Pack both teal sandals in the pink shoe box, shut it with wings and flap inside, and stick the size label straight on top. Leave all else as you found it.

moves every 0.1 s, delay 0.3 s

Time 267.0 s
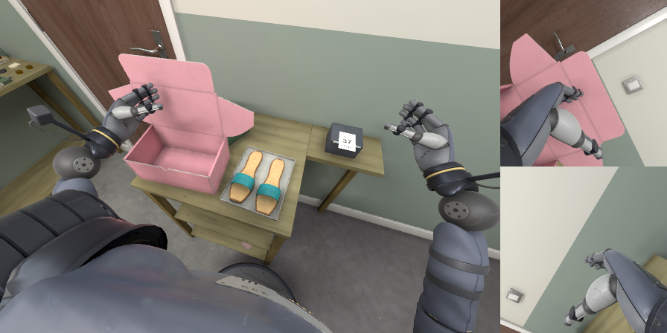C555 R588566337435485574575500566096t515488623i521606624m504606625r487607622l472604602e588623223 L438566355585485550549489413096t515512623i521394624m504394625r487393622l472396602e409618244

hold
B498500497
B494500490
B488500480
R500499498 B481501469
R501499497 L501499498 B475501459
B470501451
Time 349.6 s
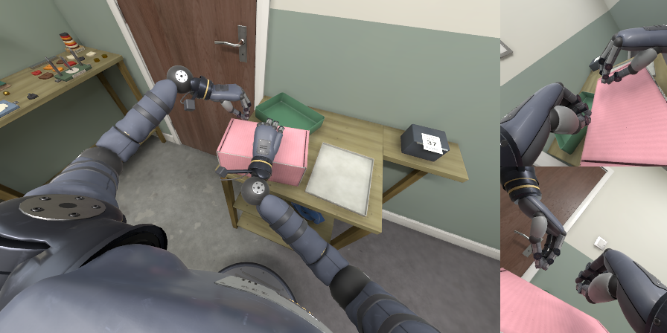C555 R513598361521542588509409541000t515541623i521551626m504549625r488551622l472553609e558621255 L495600379542591505410542489000t515457624i521446626m504450626r487449622l472447610e406589317

R550504496t500475501i501522500m500527501r500521500l500524500e537499486
R553503495499501501500i500522499m500519499r500521499e538498483
R553503495499502501500t500487500i499515499m500513499r501512499e535497480
R554504496499502500500r500507499l501506499e530497478
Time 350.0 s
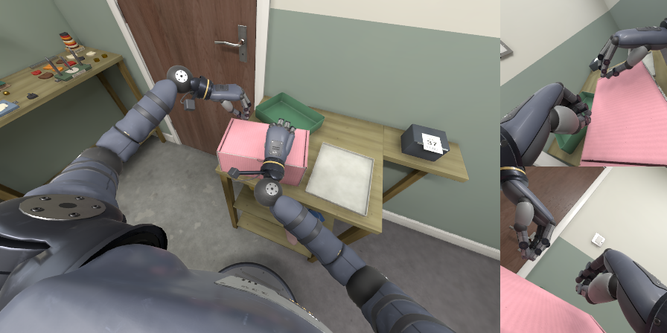C555 R523599360521543588510410542004t515537624i521556626m504556626r487558623l471560610e569620254 L495600379542591505410542489000t515457624i521446626m504450626r487449622l472447610e406589317

R554504497499502500500m500503500r500502500e530495478
R553505497498501500500e532492481
R553504497498501501500e532490482
R553505498499502501500e530488483
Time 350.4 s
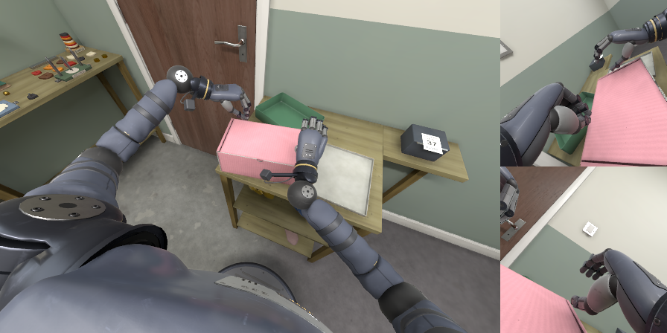C555 R547601359523544587512410543047t515516625i521578625m504577625r488578622l472579609e584619246 L495600379542591505410542489000t515457624i521446626m504450626r487449622l472447610e406589317

R553505499499502500500
R553505499498502500500
R553506499498502501500
R553506500498503501500e521485487
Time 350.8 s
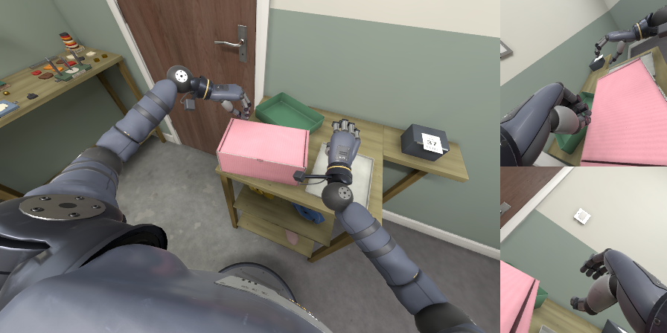C555 R569603357524547585514412545049t515515625i521579625m504578625r487579622l472581609e598615238 L495600379542591505410542489000t515457624i521446626m504450626r487449622l472447610e406589317

R553506500e520484489
R553505500498502500500
R553506500498502500500
R553505500498502501500
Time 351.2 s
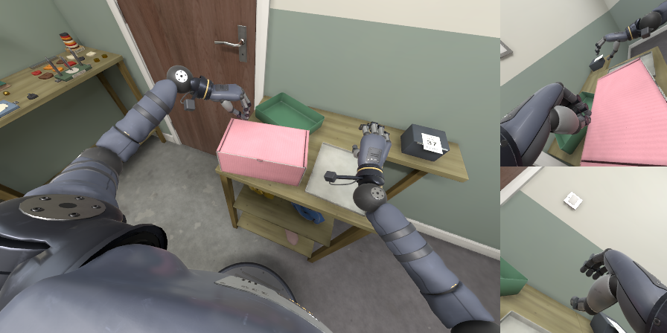C555 R595606357527550583516413547049t515515625i521579625m504578625r487579622l472581609e610608230 L495600379542591505410542489000t515457624i521446626m504450626r487449622l472447610e406589317

R553506500498502501500e512489495
R553505500498503500500e510489497
R553505500498503500500e507492500
R554505500498502501500e504495502
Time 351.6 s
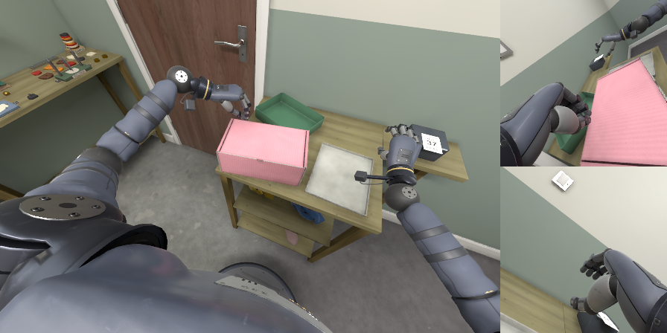C555 R618608357528552581518415549049t515515625i521579625m504578625r487579622l472581609e615603227 L495600379542591505410542489000t515457624i521446626m504450626r487449622l472447610e406590317

R553506500498502501500e501498505 L500500500
R553505500e497502509
R550503501499502500500e487511516
R538504501e471523522
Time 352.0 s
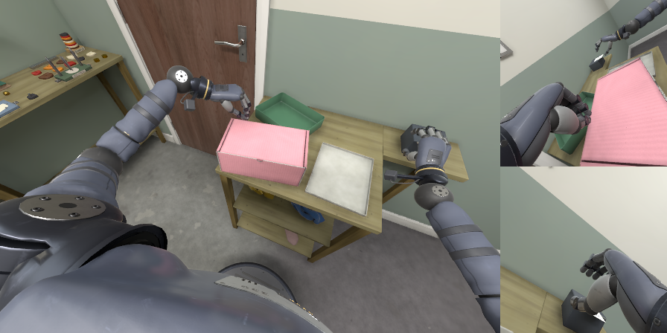C555 R639610357530554578520416551049t515515625i521579625m504578625r487579622l472581609e617600227 L495600379542591505410542489000t515457624i521446626m504450626r487449622l472447610e406589317

R525507500499502500500e461529528
R520510499e467520527
R519507500499501500500e481507523
R516508501
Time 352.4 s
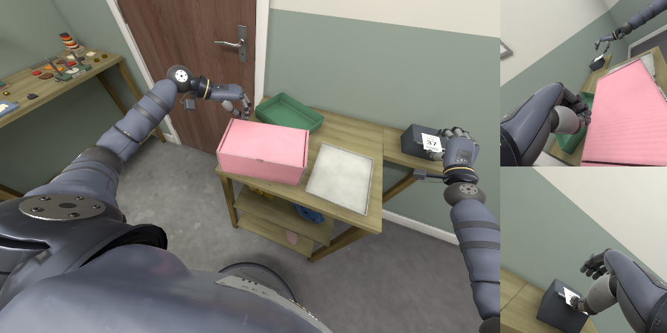C555 R659612358531556577521417552049t515515625i521579625m504578625r487579622l472581609e611605234 L495600379542591505410542489000t515457624i521446626m504450626r487449622l472447610e406589318

R510515504
R504514504
R500506503
hold
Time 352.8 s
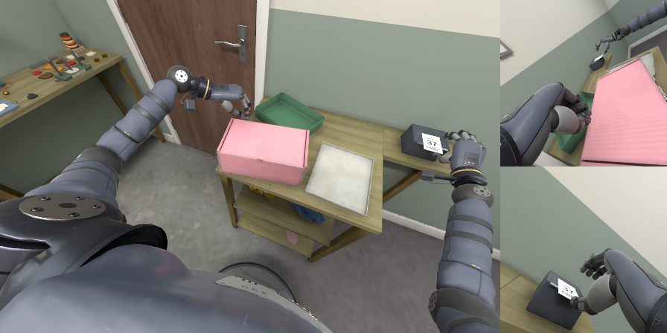C555 R668617358532557575522418553049t515515625i521579625m504578625r487579622l472581609e600610247 L495600379542591505410542489000t515457624i521446626m504450626r487449622l472447610e406589318

hold
R500500499t500502500i500499500m500499500r500499500l500498500
R501505501t500506500i500495500m500495500r500495500l500494500
R502509504t500506500r500495500l500494500
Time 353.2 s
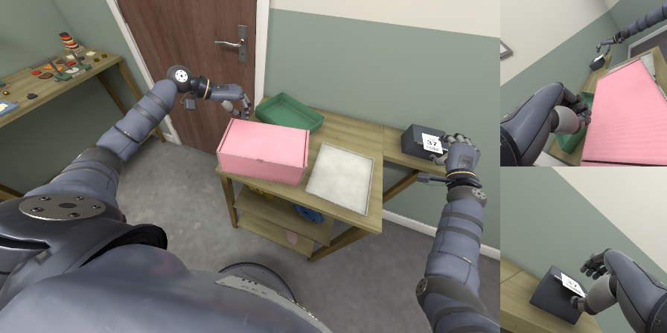C555 R668620359532557575522418553049t515515625i521579625m504578625r487579622l472581609e598610249 L495600379542591505410542489000t515457624i521446626m504450626r487449622l472447610e406589317

R502508506t500505500i500495500m500495500r500495500l500494500
R503505506500501500500t500505500i500495500m500495500r500494500l500494500
R503503506t500505500i500495500m500495500r500494500l500494500
R502502505t500505500i500495500m500495500r500494500l500495500
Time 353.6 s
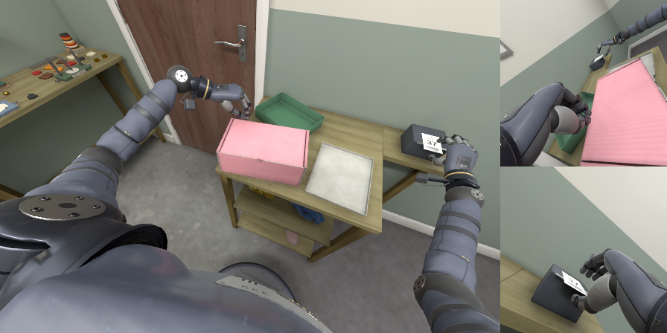C555 R668621360532557575522418553041t515519625i521575625m504575625r487575622l472576609e597610251 L495600379542591505410542489000t515457624i521446626m504450626r487449622l472447610e406589318

R501502504t500505500i500495500m500495500r500494500l500495500
R501502503t500505500i500495500m500495500r500494500l500495500
R501503502t500506500i500495500m500495500r500494500l500495500
Rt500505500i500495500m500495500r500494500l500495500
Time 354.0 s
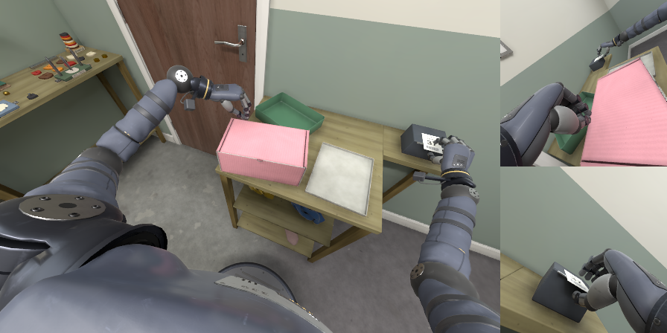C555 R670623362533557575523418552029t515525625i521569625m504569625r487568622l472569609e597608255 L495600379542591505410542489000t515457624i521446626m504450626r487449622l472447610e406589318

R500500501t500506500i500495500m500495500r500494500l500495500
R501498501t500506500i500494500m500495500r500494500l500495500
R500497500t500506500i500494500m500495500r500494500l501495500
R500497499t500506500i500494500m500495500r500494500l501495500
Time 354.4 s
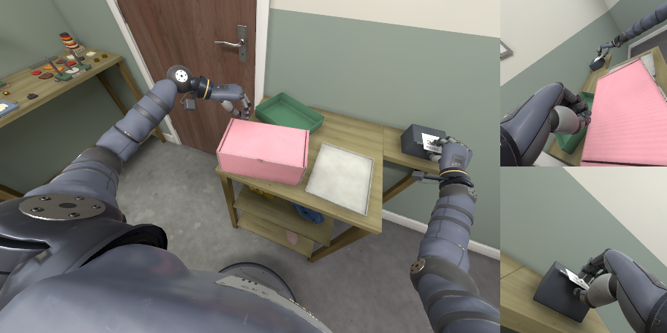C555 R670624363533557575523418552017t515531625i521563626m504563625r487561622l472563609e597606257 L495600379542591505410542489000t515457624i521446626m504450626r487449622l472447610e406589318

R500498498t500506500i500494500m500495500l500495500
Rt500505500i500494500m500495500l500496500
Rt500507497i500497498m500499499r500498499l500496500
Rt501518493i500492496m501497498r501496498
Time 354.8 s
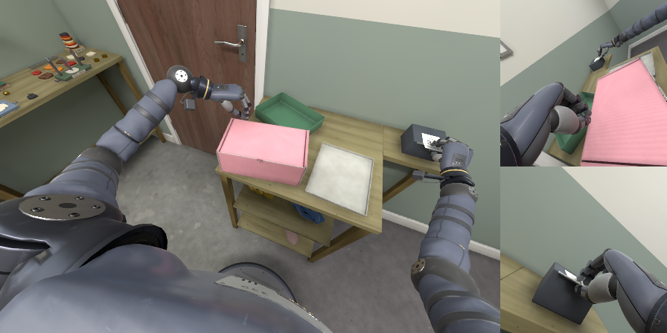C555 R670623363533557575523418552003t515538625i521556626m504556625r487553622l473557609e597606257 L495600379542591505410542489000t515457624i521446626m504450626r487449622l472447610e406589318

Rt503527487i499487493m501495496r501495498
Rt503528486i499485493m501493496r501495498
Rt503527487l500499500
R499499499m500493497r501494497
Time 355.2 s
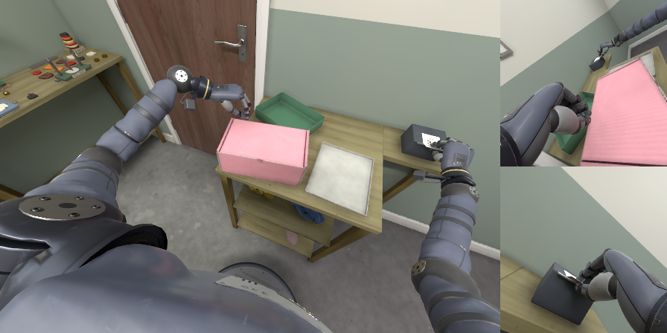C555 R670623363533557575523418552000t516541625i521553625m504554625r487552622l472552609e597606256 L495600379542591505410542489000t515457624i521446626m504450626r487449622l472447610e406589317

R499498500
R499498500i498484493
R500498501m500492496r501497499
R501497501
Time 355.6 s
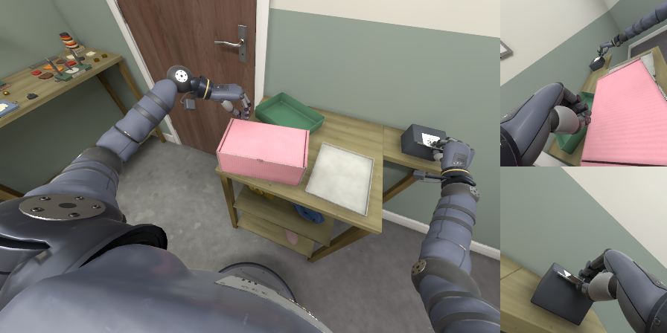C555 R670623363533557575523418552000t516543624i522553625m505554625r487551622l472551609e597606257 L495600379542591505410542489000t515457624i521446626m504450626r487449622l472447610e406589317

R501496501
R500494501t500518492i494490495m501493496r499500500
R500493501t500517493i494491496m501493497r499500500
R501492500t500515494
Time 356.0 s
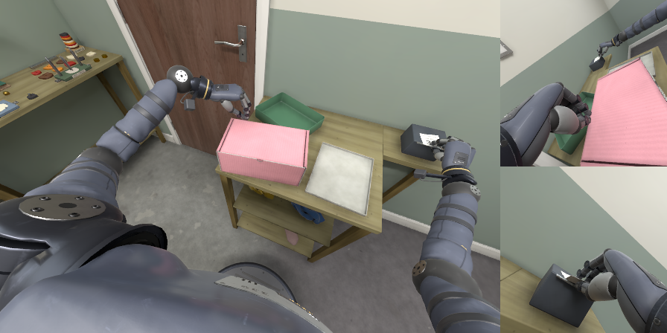C555 R670622363533557575523418552000t517543624i526551625m503554625r488549621l472550609e598606256 L495600379542591505410542489000t515457624i521446626m504450626r487449622l472447610e406589318

R501490500
R500489500
R500488498
R499487497
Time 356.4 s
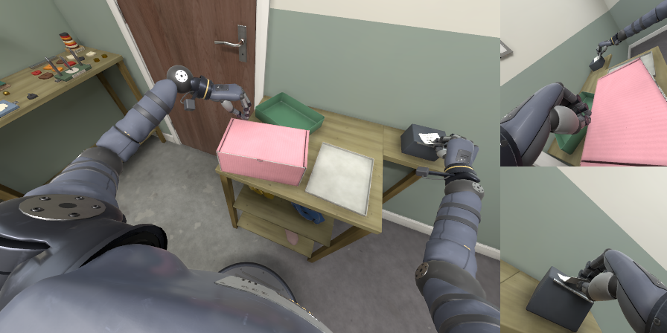C555 R670619364533557575523418552000t516544624i522553625m503555625r487548621l472550609e599606255 L495600379542591505410542489000t515457624i521446626m504450626r487449622l472447610e406589318

R498489496
R498493497t502515493m502492496r501499500
hold
hold
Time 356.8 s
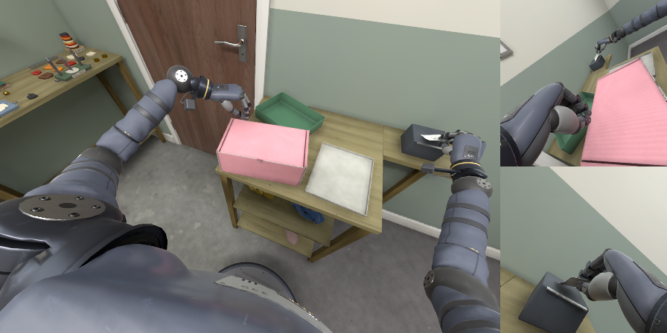C555 R670614363533557575523418552000t516544624i522553625m503555625r487548621l472550609e602606252 L495600379542591505410542489000t515457624i521446626m504450626r487449622l472447610e406589317

hold
hold
hold
Re503498498
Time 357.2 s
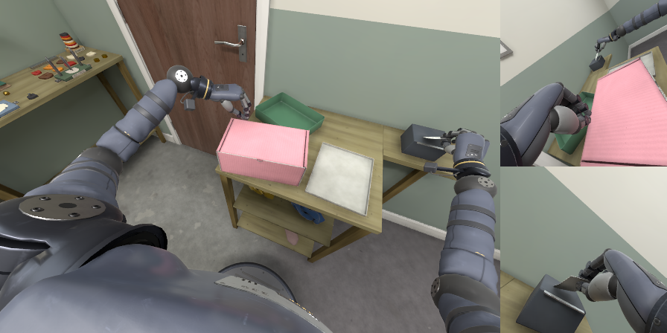C555 R670612362533557575523418552000t517544624i522553625m505554625r488547621l472550609e603606249 L495600379542591505410542489000t515457624i521446626m504450626r487449622l472447610e406589318

R500499500t499515494i498488495e507496496
R501494500e512494492
R500488499e516492488
R499481497e526484480
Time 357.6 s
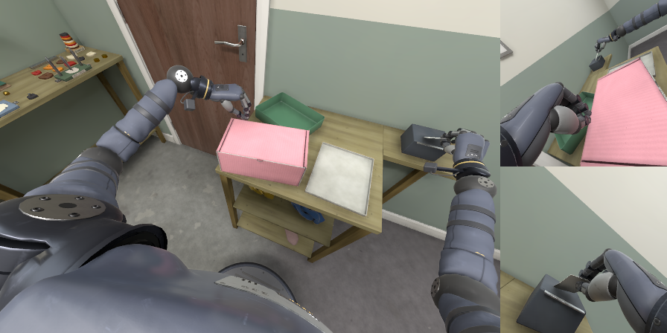C555 R670612362533557575523418552000t517544623i522553625m505554625r488547621l472550609e605605248 L495600379542591505410542489000t515457624i521446626m504450626r487449622l472447610e406589317

R496475494
R493474492501499499500t499518492i500486494
R479479491501498496500t500521491i500485494r500499500
R461482495502496492500t499519492i500486494
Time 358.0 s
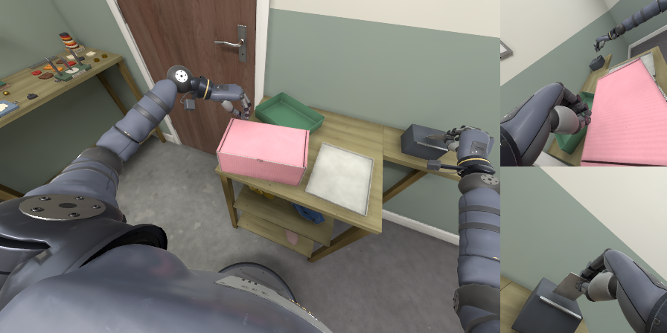C555 R669608362533557575523418552000t517544624i520553625m505552624r488547621l472550609e611602243 L495600379542591505410542489000t515457624i521446626m504450626r487449622l472447610e406589317

R450488498504496489500t498515494i499487494m500495497
R445495502505495488500t498517493i498485494m500494497
R444498503505495487500t498520491i497484493
R445497503505496487500t499523489i497483492m500493496r500499499
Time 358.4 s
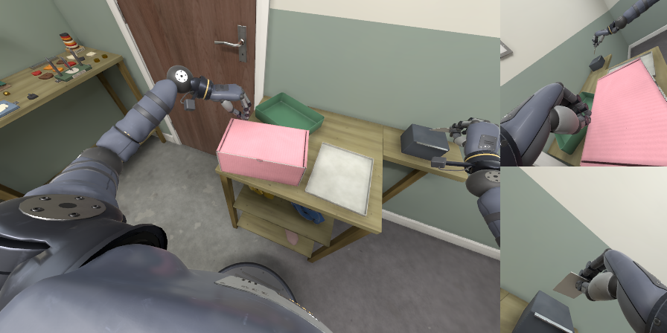C555 R661597359535553577517416551000t518544624i522554626m505552624r488547621l472550609e624590232 L495600379542591505410542489000t515457624i521446626m504450626r487449622l472447610e406589318

R445497503505496487500e489514500
R445497503505495487500t500520491i500484493e490512502
R445498502505495488500t499521490i498483492e489513504
R446499502504496491500t499518492i498484493m501497499r500501501e487513505
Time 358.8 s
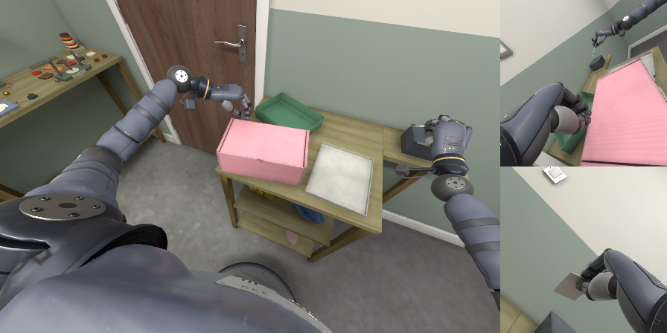C555 R637595360539541583497411545000t516544624i519554626m504552624r488546620l472550609e619598229 L495600379542591505410542489000t515457624i521446626m504450626r487449622l472447610e406589318

R446500502503497495500t500513495i503487495m501498500e486514507
R446500501502497499500e484514508
R445502500500498503500i501484493m500498499e482516509
R446501500499499505500t498514494l500499500e479516511
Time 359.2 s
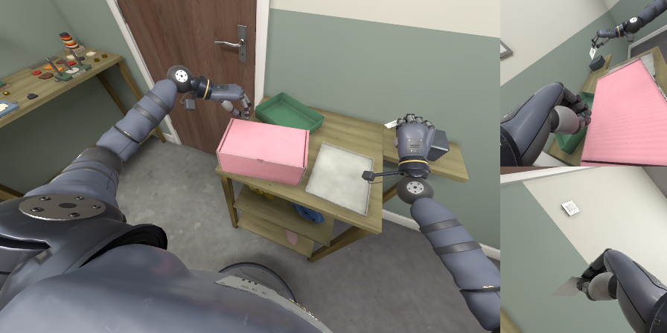C555 R614594361539528588479410538000t515545623i516555626m504550623r488546620l472550609e614603230 L495600379542591505410542489000t515457624i521446626m504450626r487449622l472447610e406589318

R446502500499499506500e477516512
R446502500499499507500e475515513
R446503500499499507500e472516514
R446502500499499506500e469515514
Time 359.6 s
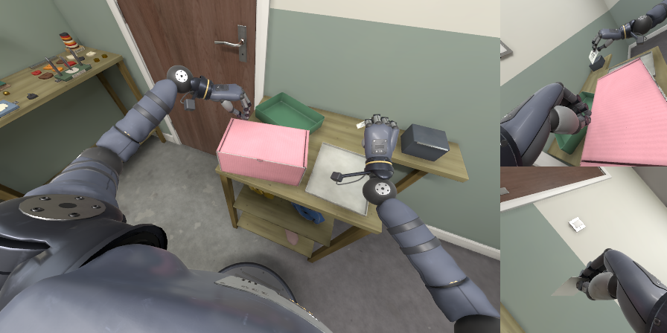C555 R590594361536528589481409537000t516545624i519554626m504550623r488547621l472550609e606610234 L495600379542591505410542489000t515457624i521446626m504450626r487449622l472447610e406589318

R446502500499499506500e467514514
R446501500499499507500e465513515
R446502500499499507500e465511515
R446503500499499507500e466507516
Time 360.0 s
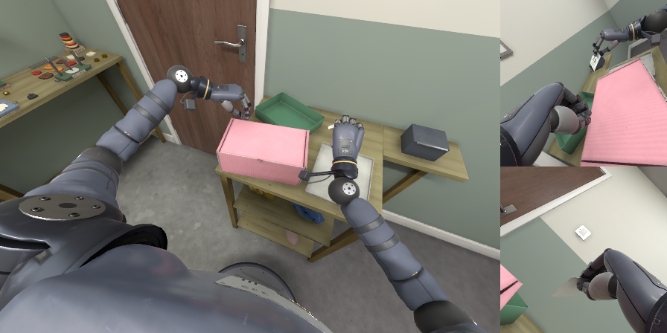C555 R567596361532533589489408538000t515545624i518554626m504550623r488547621l472549609e594616240 L495600379542591505410542489000t515457624i521446626m504450626r487449622l472447610e406589318

R446503500499499507500e464506515
R446502500499499507500e461505513
R447502499499499506500e459504511
R450502499499499506500i502483493m500499500e466499514
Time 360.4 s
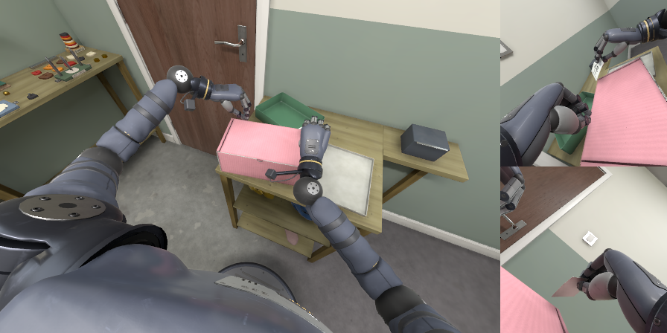C555 R543597361528537589498408539000t515545624i518554626m504550623r488547621l472549609e579621247 L495600379542591505410542489000t515457624i521446626m504450626r487449622l472447610e406589317

R460501500499499505500e479495517
R472500500500500504500t499515494e490493517
R485501500t501517492i495488494m501495497e496495510
Rt502512495i495494497
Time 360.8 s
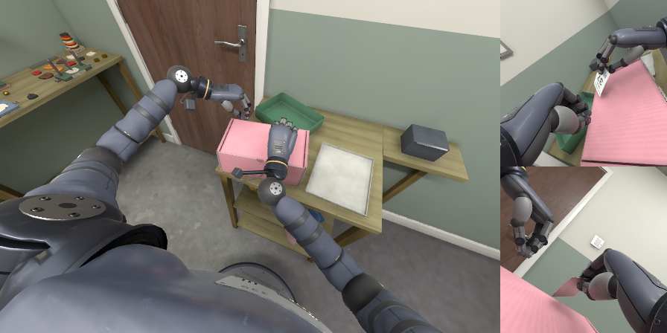C555 R521598361523541588506409541000t515545624i520554626m504550624r488547621l472549609e563622252 L495600379542591505410542489000t515457624i521446626m504450626r487449622l472447610e407589318

Rt504515493i496495497m501495497
Rt505516493i498493497r500502500l500503500
Rt505514494i499494497
R500499500t505510496i499495498m501495498l500503500e503499503
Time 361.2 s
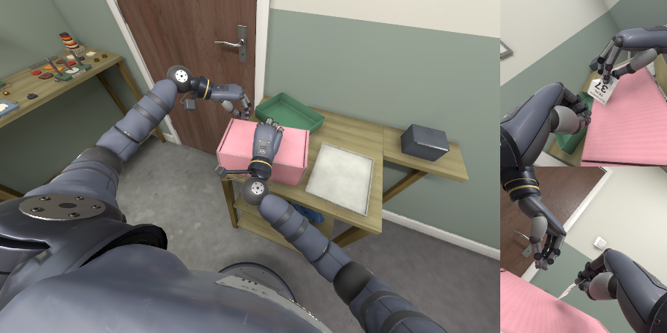C555 R513598361522542588510409541000t512547623i522548624m504554625r488547621l472549609e560620257 L495600379542591505410542489000t515457624i521446626m504450626r487449622l472447610e406589317

R500497500t505507497i500497499r499502500e506497506
R501495500t504506498m500496498e507495507
R501495500t504504499i500498500e507495506
R500496500t504504499e506495506
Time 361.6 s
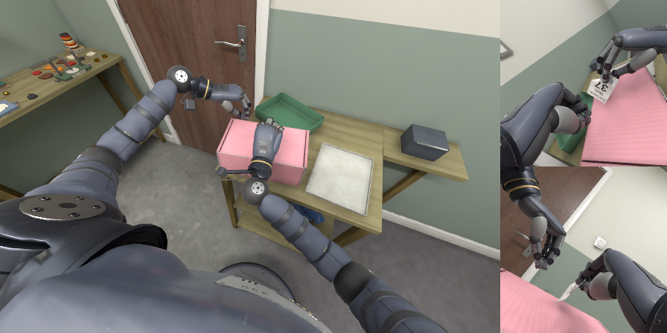C555 R513598361521542588509409541000t511548622i521549624m504555626r488548621l472552609e560620258 L495600379542591505410542489000t515457624i521446626m504450626r487449622l472447610e406589317

R500496500t504503500i499499500m501497499r500501501e506495506
Rt504503499e504497504
Rt504502499i499500499
hold
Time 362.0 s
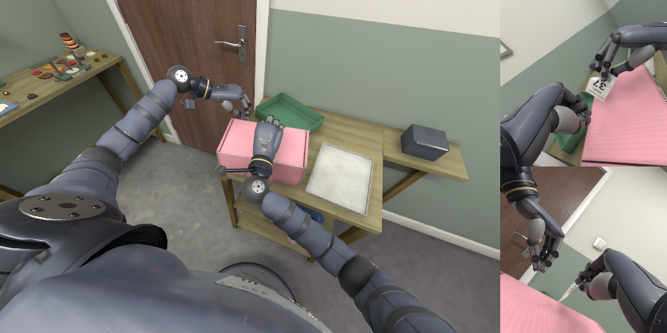C555 R513596361521542588509409541000t511547623i521549625m503555625r487550621l472553609e563618261 L495600379542591505410542489000t515457624i521446626m504450626r487449622l472447610e406589318

Rt504502500
Rt504496501m500499499r500502500l500501500
Rt503498501i500499500m500499500
hold
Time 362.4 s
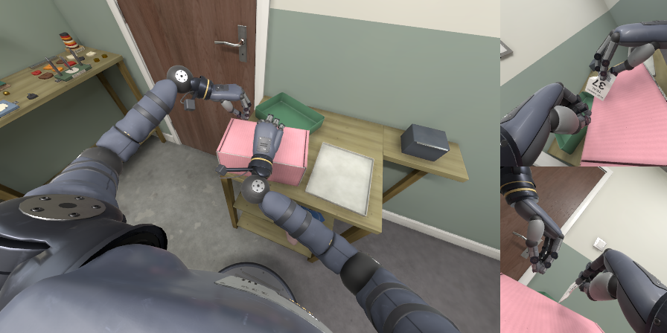C555 R513596361521542588509409541000t511546623i521549624m504555626r487551622l472553609e564617262 L495600379542591505410542489000t515457624i521446626m504450626r487449622l472447610e406589317

Ri500499500r500502500l500501500
Rt503500500
Rl500501500
hold
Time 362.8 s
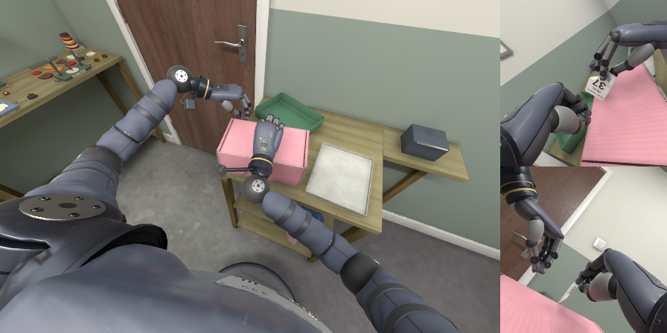C555 R513596361521542588509409541000t511544623i521549624m504555626r487553622l472554609e564617262 L495600379542591505410542489000t515457624i521446626m504450626r487449622l472447610e406589317

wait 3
Rt500499500i500501500m500499500r500502500l500501500
Rt501499500m500499500
Rm500500499
Rt501499500i500501500m500500499r500502500l500501500
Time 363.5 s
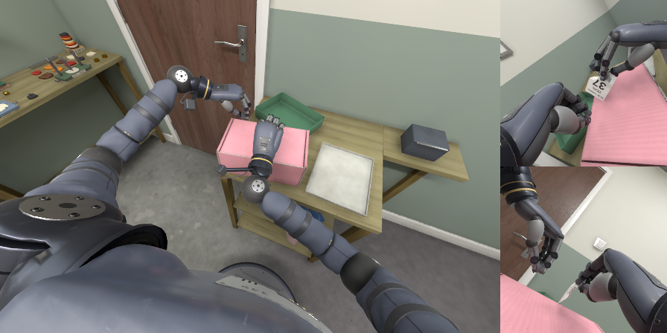C555 R513596361521542588509409541000t511544623i521549624m504555626r487554622l472555609e564617262 L495600379542591505410542489000t515457624i521446626m504450626r487449622l472447610e406589318

Rt502498500i500501500
Rm500499500l500501500
hold
Ri500502500l500502500
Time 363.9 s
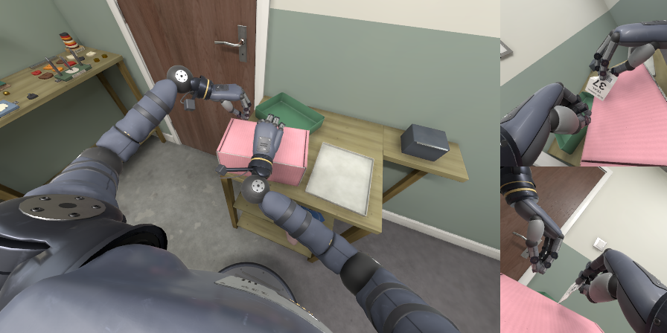C555 R513596361521542588509409541000t511543623i521550624m503556626r487557622l472556609e564617262 L495600379542591505410542489000t515457624i521446626m504450626r487449622l472447610e406589318

Rt501502500
Ri500502501l500502500
Ri500503501
Rt500502500i500503501
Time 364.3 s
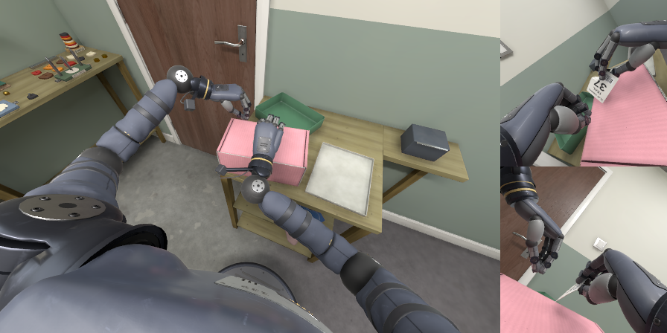C555 R513596361521542588509409541000t512541623i521551624m503555626r487557622l472558609e564617262 L495600379542591505410542489000t515457624i521446626m504450626r487449622l472447610e406589318

Rt500501500
Rt499500500i500499500e503498502
R500501500t500499500m500501500r500501500e505496504
R500502500t500498500i500500499e506496505
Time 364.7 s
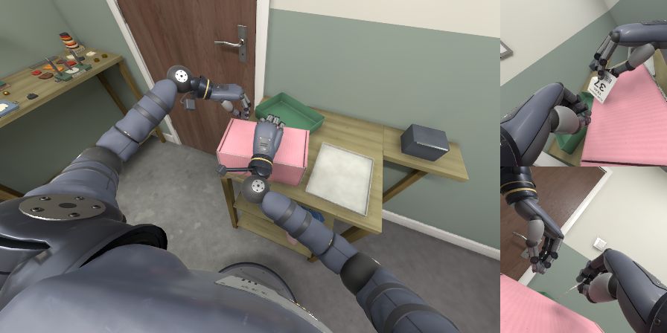C555 R513596361521542588509409541000t512543623i521555625m503556626r487557622l472559609e564617262 L495600379542591505410542489000t515457624i521446626m504450626r487449622l472447610e406589318

R500503499m500501500r500499500e506496505
R500503500i500501500
R500502500
hold
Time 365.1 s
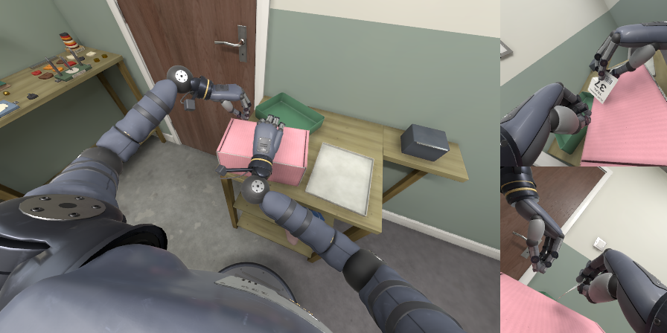C555 R513596361521542588509409541000t512541623i521554625m503556626r487558622l472559609e565616263 L495600379542591505410542489000t515457624i521446626m504450626r487449622l472447610e406589317

R500501499
hold
hold
hold
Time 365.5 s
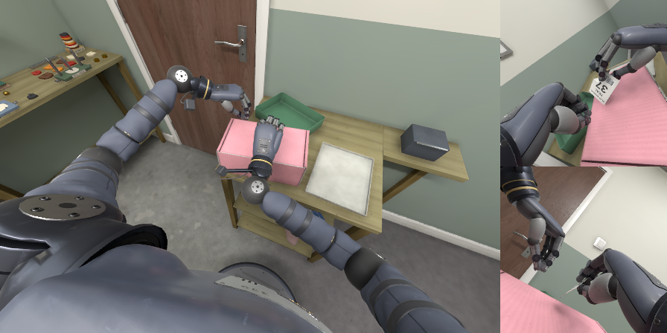C555 R513597361521542588510409541000t512541623i521555625m503557626r487557622l472559609e566615264 L495600379542591505410542489000t515457624i521446626m504450626r487449622l472447610e406589318

Re503497503
Re511488513
Re518478523
Re519472527
Rt499500499e517469527
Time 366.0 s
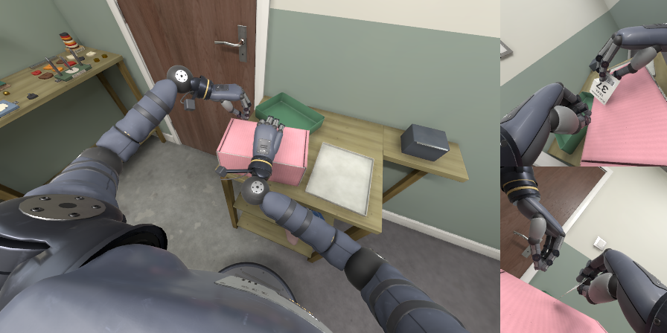C555 R513597361521542588509409541000t512541623i521555625m503557626r487557622l472559609e567615264 L495600379542591505410542489000t515457624i521446626m504450626r487449622l472447610e406589318

Re513468526
Re510467525
Rt500499500e507465524
Re504464523
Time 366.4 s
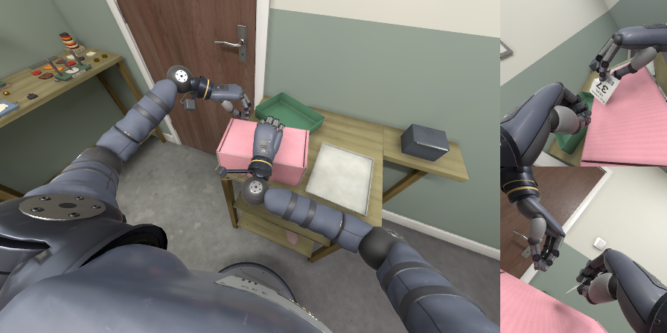C555 R513597361521541588510409540000t512541623i521555625m503557626r487557622l472559609e574604274 L495600379542591505410542489000t515457624i521446626m504450626r487449622l472447610e406589317

Re499465521
R500499500500502503500
R500499500501506506500
R501500500502509509500t500501501
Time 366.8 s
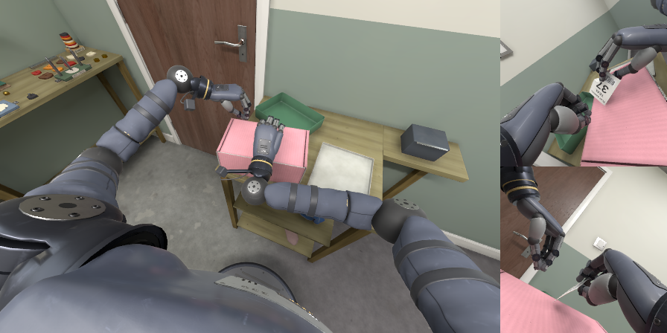C555 R513597361521541589509409540001t512540623i521555625m503557626r487557622l472559609e577589285 L495600379542591505410542489000t515457624i521446626m504450626r487449622l472447610e406589317

R500498501503510510500
R501499501503511510500
R501500500503511510500
R501501500504511510500
